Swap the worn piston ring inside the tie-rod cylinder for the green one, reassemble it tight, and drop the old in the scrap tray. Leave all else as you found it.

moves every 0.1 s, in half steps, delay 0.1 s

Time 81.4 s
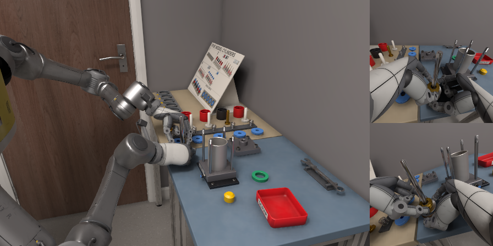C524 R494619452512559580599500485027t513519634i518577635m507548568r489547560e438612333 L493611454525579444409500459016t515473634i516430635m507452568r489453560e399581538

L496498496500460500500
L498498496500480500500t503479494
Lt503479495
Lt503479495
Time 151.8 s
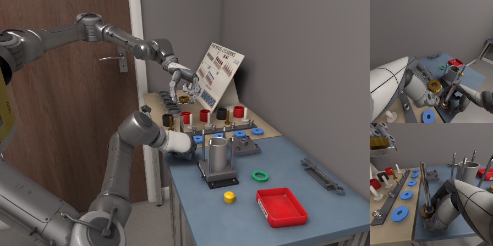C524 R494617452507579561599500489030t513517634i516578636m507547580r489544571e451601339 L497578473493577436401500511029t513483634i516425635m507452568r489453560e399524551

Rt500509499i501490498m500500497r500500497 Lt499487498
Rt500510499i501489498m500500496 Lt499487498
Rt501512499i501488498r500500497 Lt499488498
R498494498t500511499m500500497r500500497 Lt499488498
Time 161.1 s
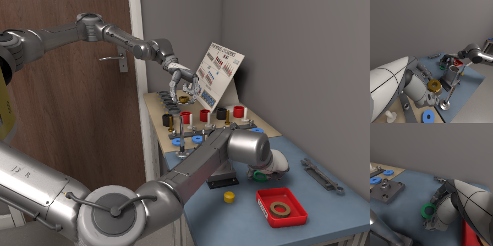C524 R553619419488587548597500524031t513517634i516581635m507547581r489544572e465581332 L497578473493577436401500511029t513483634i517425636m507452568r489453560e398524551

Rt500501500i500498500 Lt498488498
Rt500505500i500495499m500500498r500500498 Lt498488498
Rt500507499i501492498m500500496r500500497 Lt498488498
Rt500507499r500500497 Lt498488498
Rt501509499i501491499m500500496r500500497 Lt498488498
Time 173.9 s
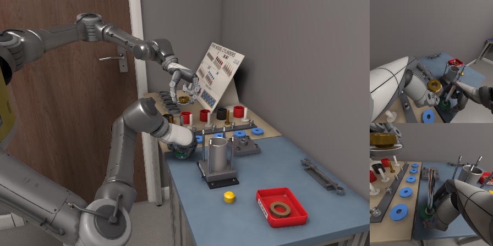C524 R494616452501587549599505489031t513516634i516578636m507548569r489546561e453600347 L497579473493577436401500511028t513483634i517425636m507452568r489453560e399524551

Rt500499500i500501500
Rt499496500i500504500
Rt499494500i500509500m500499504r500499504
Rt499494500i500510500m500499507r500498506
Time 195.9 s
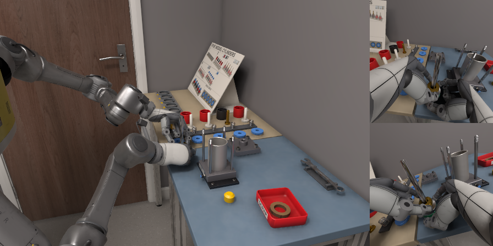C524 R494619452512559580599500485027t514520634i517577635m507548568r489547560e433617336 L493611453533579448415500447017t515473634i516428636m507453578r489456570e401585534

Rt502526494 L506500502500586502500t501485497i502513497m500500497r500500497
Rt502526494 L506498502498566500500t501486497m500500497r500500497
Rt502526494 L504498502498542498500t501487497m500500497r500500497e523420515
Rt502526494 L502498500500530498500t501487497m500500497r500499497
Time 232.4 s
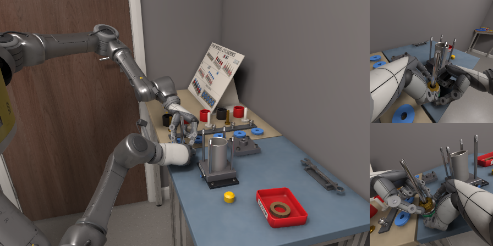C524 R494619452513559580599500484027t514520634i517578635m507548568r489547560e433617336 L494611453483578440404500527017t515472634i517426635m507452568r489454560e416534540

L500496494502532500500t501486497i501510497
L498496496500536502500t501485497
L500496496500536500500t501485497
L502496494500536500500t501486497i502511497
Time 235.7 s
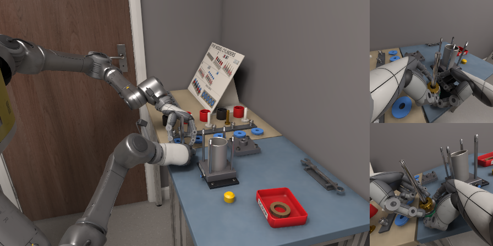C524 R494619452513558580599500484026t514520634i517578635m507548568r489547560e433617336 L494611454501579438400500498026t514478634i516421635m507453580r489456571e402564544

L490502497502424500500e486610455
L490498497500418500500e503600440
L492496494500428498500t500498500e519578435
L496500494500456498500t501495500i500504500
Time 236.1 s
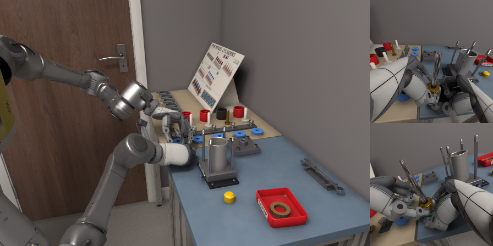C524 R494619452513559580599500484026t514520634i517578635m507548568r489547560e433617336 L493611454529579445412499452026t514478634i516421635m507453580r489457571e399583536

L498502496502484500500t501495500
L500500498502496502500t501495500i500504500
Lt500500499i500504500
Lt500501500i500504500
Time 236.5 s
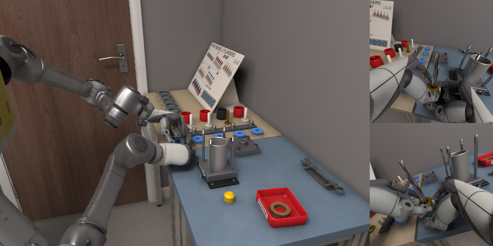C524 R494619452513558580599500484026t514520634i517578635m507548568r489547560e433616336 L493611454540579452423500436020t514474634i516424635m507453580r489457571e401589530

L498500500500502500500i500504500
L500500500500524500500t500497500i500501500
L504500500502554500500t501492499i501506499m500500498r500500499
L508498502500578500500t501488497i501511497m500500496r500500497e489408567
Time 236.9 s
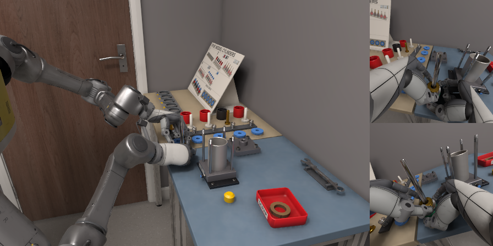C524 R494619452513558580599500484027t514520634i517578635m507548568r489547560e433617336 L493611454536579450419500441020t514475634i516426636m507453580r489457571e400588532

L508498502498588500500t501487497i502513497e509378562
L506494506498570500500t501488497i502514496m500500497r500500497
L504494506498546498500t501488498i502513497m500500497r500500497
L502494502498536498500t500488498m500500497r500500497
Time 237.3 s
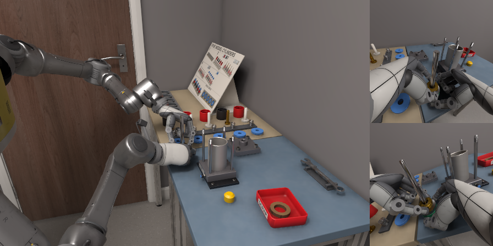C524 R494619452513558580599500484027t514520634i517578635m507548568r489547560e433617336 L494611453504579439400500493016t515472634i517427635m507453576r489456568e402567543

L502494500500532500500t500488497m500500497r500500497
L502496498500532500500t500488497m500500497r500499497
L502496500500532500500t501488497m500500497r500499497e555390481
L506496502502530500500t500488497m500500497r500499497e555402473
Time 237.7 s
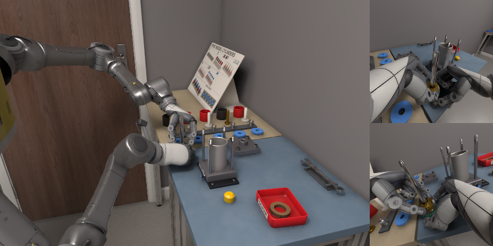C524 R494619452513558580599500484027t514520634i517578635m507548568r489547560e433617336 L494611453489579439402500518016t515472634i517427635m507452572r489456564e408551544

L508496502504532500500t500488498m500500497e535472476
L504494496502540500500t500487497m500499497r500499498
L502494496500544500500t501486497i501510497
L502496494500544500500t501486496r500498499
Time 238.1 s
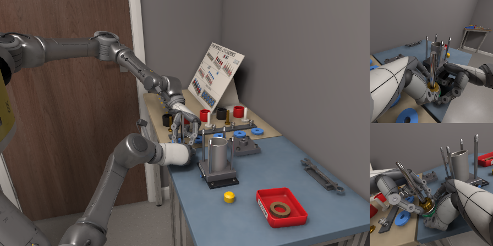C524 R494619452513558580599500484026t514520634i517578635m507548568r489547560e433617336 L494611454475579444409500541017t515474634i517429635m507452569r489455561e415543540

L502496494500550500500t501486496
L504496492500558500500t501486497
L504494492500550502500t500493499i501506499
L502494494500528502500t500500501i500501500r500501500
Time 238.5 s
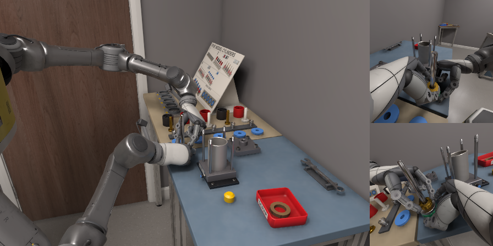C524 R494619452513559580599500484027t514520634i517578635m507548568r489547560e433617336 L494611453457579457430501571017t515473634i516428635m507451568r489453560e423553531

L498496498500510500500t500501500i500499500
hold
L498498502502486500500t500500499i500499500
L496500504502458500500t500501500i500499500e464480546
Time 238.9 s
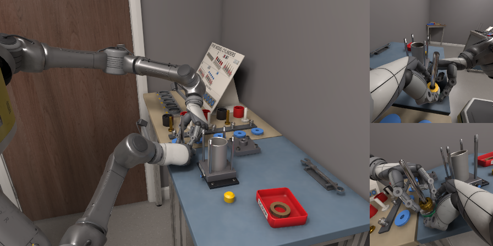C524 R494619452513558580599500484026t514521634i517578635m507548568r489547560e433617336 L494611453451579462440501580020t514475635i516427635m507451568r489454560e427555526

L492500506500444500500t499504500i500495500m500500501r500500501
L490498506498448500500t499504500i500494500m500501506r500502505
L494498502500452500500t499502500i500495500m500502508r500503507
L496500500500454498500m500502508r500502507e483438523
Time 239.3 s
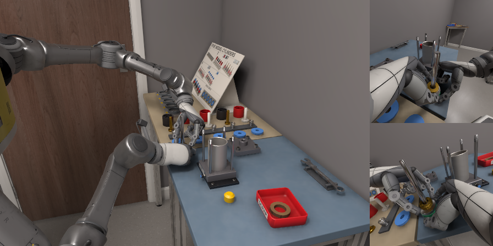C524 R494619452513558580599500484026t514521634i517578635m507548568r489547560e433617336 L494611453466579449417500555025t514478634i516423635m507452569r489455562e418549537

L494500502500458498500t500499500m499500506r500500506e493432512
L492498502500464500500m499500504e487468513
L488496495498472500500m500499503r500500503
L490500493498474500500m500500502
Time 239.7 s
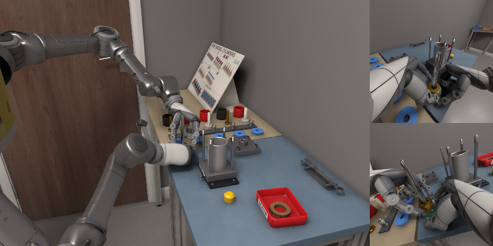C524 R494619452513558580599500484026t514521634i517578635m507548568r489547560e433616336 L495611454483579442404499527026t514479634i516420635m507453578r489456570e414537541

L494500498498472498500
L496500500498472498500
L496500500500472498500
L496500498500472500500
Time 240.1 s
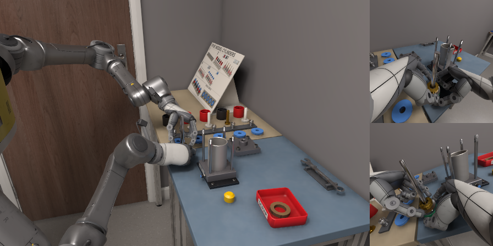C524 R494619452513558580599500484026t514521634i517578635m507548568r489547560e433617336 L494611454495579439400500508025t514478634i516420635m507453580r489457571e406554545

L494500498500464500500
L490502497500440500500e477600475
L490502497500418498500e490616452
L492498496500418498500e509602439
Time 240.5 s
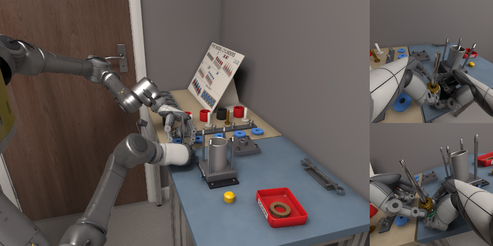C524 R494619452513558580599500484026t514521634i517578635m507548568r489547560e433617336 L493611454513579440403499478025t514478634i516420635m507453580r489457571e400570543

L492498494500436498500t500497500i500502500e521572441
L496500494500466500500t501495500i500504500
L498500496502488500500t501495500i500504500
L500500500502496500500t501495500i500504500
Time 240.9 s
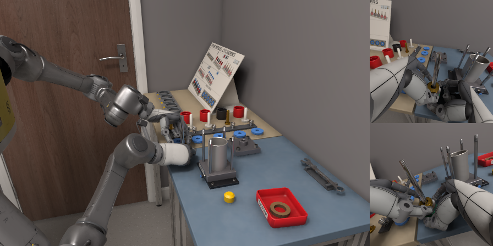C524 R494619452513558580599500484026t514520634i517578635m507548568r489547560e433617336 L493611454539578451422499437023t514476634i516421635m507453580r489457571e402585533

Lt501496500i500504500
L498500498t500501500i500504500
L500500498500508500500t500501500i500504500
L504500500500534500500t500497499i500502499
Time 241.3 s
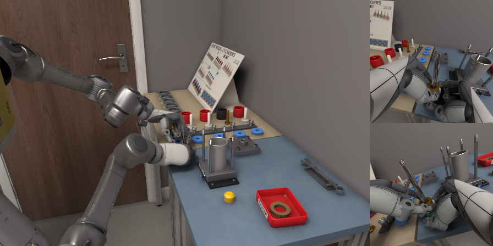C524 R494619452513558580599500484026t514521634i517578635m507548568r489547560e433617336 L493611454540579453424500436017t515473635i516425635m507453580r489457571e403586532

L506500502500562500500t501491498i501506498m500500499r500500498
L506498502500582500500t501486497i501510497m500500496r500500497e493400560
L506496504500582500500t501487497i502512497r500500497
L506494506498558500500t501488497m500500496r500500497
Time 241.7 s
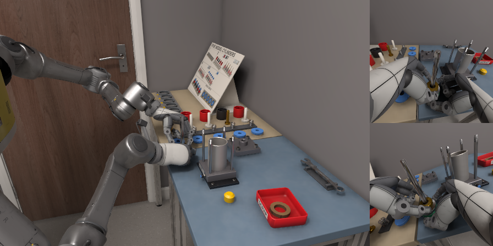C524 R494619452513558580599500484026t514521634i517578635m507548568r489547560e433617336 L493612453518579442404500471015t515471634i517426635m507453579r489457570e401574541

L504494504498534500500t501488497m500500497r500500497
L502494500500526498500t500488497m500500497r500500497
L500494500500524498500t501488497m500500497r500500497
L502494500500522500500t501488497m500500497r500499497
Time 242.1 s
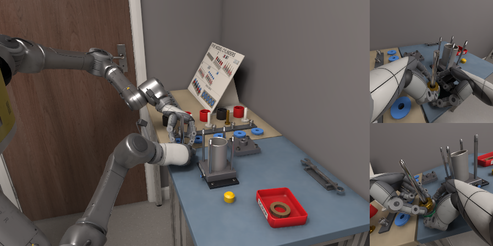C524 R494619452513558580599500484027t514520634i517578635m507548568r489547560e433617336 L494612453498579438400500503015t515471634i517427635m507453574r489457566e404558545

L502494498500522500500t501488497m500500497r500499497
L500496496500524500500t501488497m500500497r500499497
L502496500500524500500t501488497m500499497r500499498
L504496502502522500500t500488497
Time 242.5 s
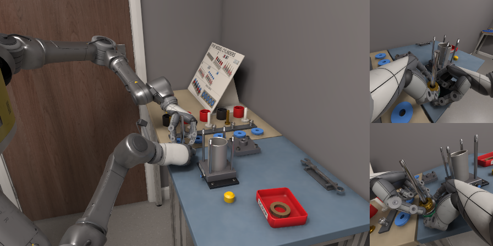C524 R494619452513559580599500484026t514520634i517578635m507548568r489547560e433617336 L494611453487578439402500520015t515471634i517426635m507453570r489456562e410545543

L506496500504524500500t500488497r500498499
L504494496504532500500t501487497m500499499
L500494494500540502500t501486497i501510498
L500494496500542500500t501486497
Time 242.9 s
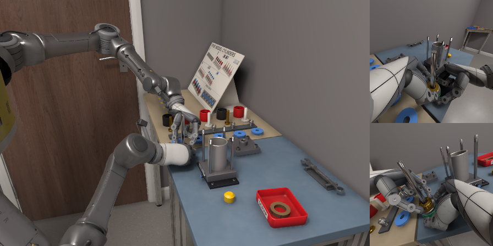C524 R494619452513558580599500484026t514521634i517578635m507548568r489547560e433617336 L494611453477579444408500539016t515473634i517428635m507452568r489454561e417537539

L502496494500542500500t501486497
L502496494500548500500t501487497
L504496492500556500500t501487497e559534433
L502496494500544502500t501487497e545518444
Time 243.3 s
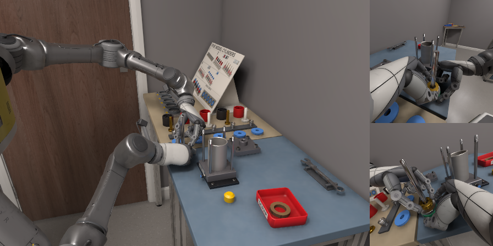C524 R494619452513559580599500484026t514521634i517578635m507548568r489547560e433617336 L494611453460579454425501566016t515472634i517427635m507451568r489453560e422550533

L498494496500520502500t501487497
Lt501486497
Lt501486497
Lt501487497
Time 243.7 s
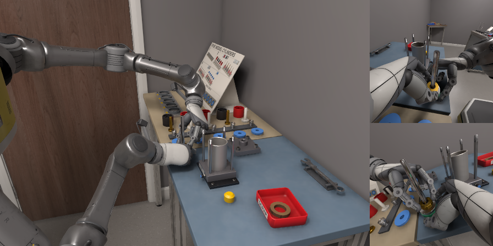C524 R494619452513558580599500484026t514521634i517578635m507548568r489547560e433617336 L494611453451579462439501579016t515472634i516427635m507451568r489453560e427552527

Lt501487497
Lt501487497
L500494498t501487497
Lt501487497
Lt501487497
Lt501487497
Lt501487496
Lt500492498i501507498
L498496500500502500500t500499500i500501500
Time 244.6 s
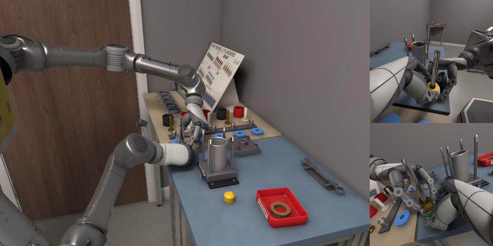C524 R494619452513558580599500484026t514521634i517578635m507548568r489547560e433617336 L494611453451579462439500579017t515472634i516427635m507451568r489453560e427552526

Lt500501500i500499500
L498496500500502500500
L498498500500492500500i500499500
L496500504502464500500t500501500i500499500
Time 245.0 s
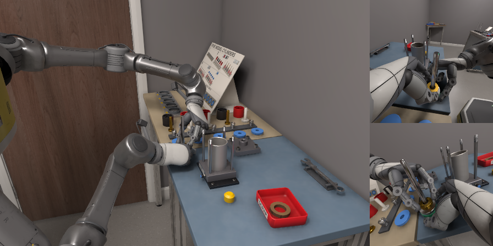C524 R494619452513558580599500484026t514521634i517578635m507548568r489547560e433617336 L494611453451579462439500580019t514474634i516426635m507451568r489453560e428552526

L492500506502444500500t499503500i500496500
L490498506500446498500t499506500i500495500m500501505r500502504e455462552
L492498502498454498500t499504500m500502508r500503507e470450536
L494500500500456500500t500502500m500501509r500503507e481440523
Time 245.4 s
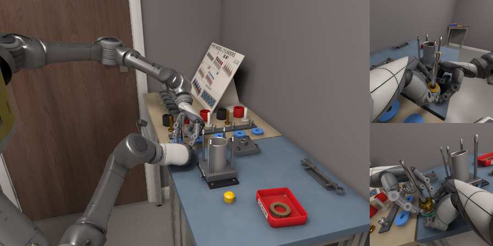C524 R494619452513558580599500484026t514521634i517578635m507548568r489547560e433617336 L494611453467579448416500554025t514478634i516422635m507452570r489455562e419546536

L494502502500456500500m500500507r500501506
L494498502500466500500t500499500m500500505r500500504e492452508
Re500502502 L490496497498476500500r500500503e477522519
L492500496498478500500
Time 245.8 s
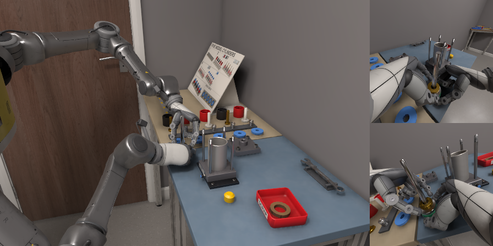C524 R494619452513558580599500484026t514521634i517578635m507548568r489547560e433617336 L494611454482579442404499529026t514479634i516420635m507453579r489456570e416533539

L494500498498478498500
L496500500500478498500
L496500500500478498500
L496500498500478498500
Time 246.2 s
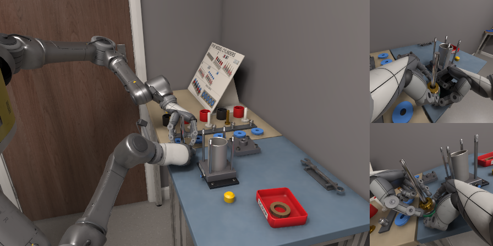C524 R494619452513558580599500484026t514521634i517578635m507548568r489547560e433617336 L494610454492579439401500513025t514478634i516420635m507453580r489457571e409547544

L496502500500478500500
L496500500500478500500
L496500498498478500500
L494502496500460500500
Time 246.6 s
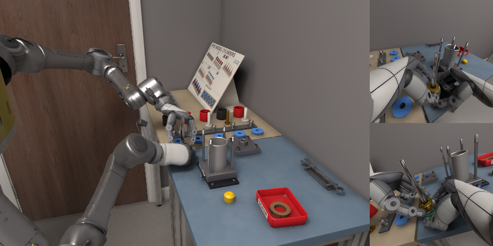C524 R494619452513558580599500484026t514521634i517578635m507548568r489547560e433617336 L494611454502579439400500496025t514478634i516420635m507453580r489457571e403559545

L490502497502430500500e484604467
L488498495500418498500e498606450
L492496494500424498500t500499500e517588439
L496498494500448500500t501496500i500503500e521558449
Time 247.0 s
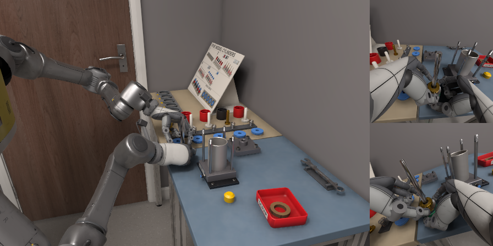C524 R494619452513559580599500484026t514521634i517578635m507548568r489547560e433617336 L493611454531579446413500450025t514478634i516420635m507453580r489457571e400578539

L498500494500476500500t501495500i500505500
L498502496502492500500t501495500
Lt501495500i500505500
Lt501495500i500505500
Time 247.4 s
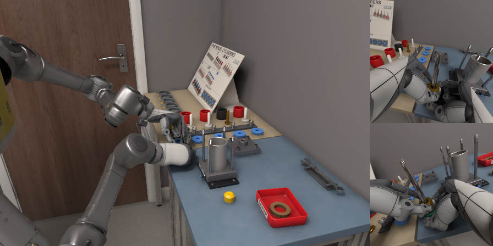C524 R494619452513558580599500484026t514521634i517578635m507548568r489547560e433617336 L493611454540579452424500435018t515473634i516424635m507453580r489457571e403586532

Lt500501500i500505500
L498498500500498500500t500495499i500505499
Lt501486497i501512497m500500497r500499498
Lt502477493i503519494r500500497
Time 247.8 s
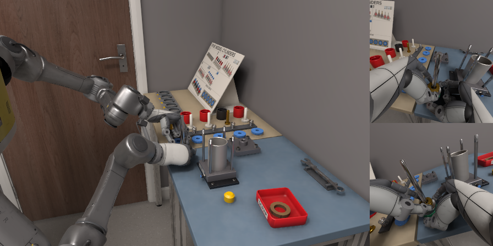C524 R494619452513558580599500484026t514521634i517578635m507548568r489547560e433617336 L493611454540579453424500435017t515473635i516427636m507453580r489457571e403586532

Lt502477493i503520494m500500496r500500497
Lt502477493i503521493m500500497r500500497
Lt502478493i503522493m500500497r500500497
Lt502478493m500500497r500500497
L500500498t502478493m500500497r500500497
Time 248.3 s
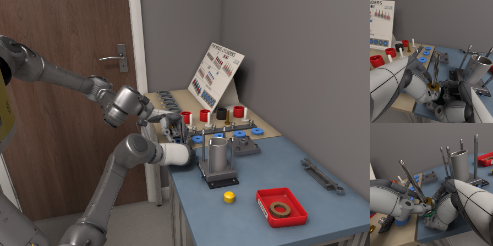C524 R494619452513558580599500484026t514521634i517578635m507548568r489547560e433617336 L493611454540579453424500435014t515471634i516427635m507453575r489456567e403586532

Lt502478493m500500497r500499497
Lt502478493m500500497r500499497
Lt502478493m500500497r500499497
Lt502478493m500499497r500499498
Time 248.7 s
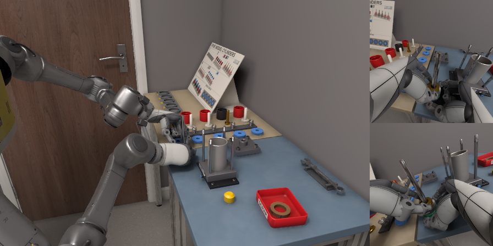C524 R494619452513558580599500484026t514521634i517578635m507548568r489547560e433617336 L493611454540579453424500435014t515471634i517427635m507453571r489455562e403586532

L500500500500502500500t502478493
L500500500500510500500t502478493m500499499r500498499
L500500500500520500500t502478493m500499499
L502500502500528500500t502478493e489468529
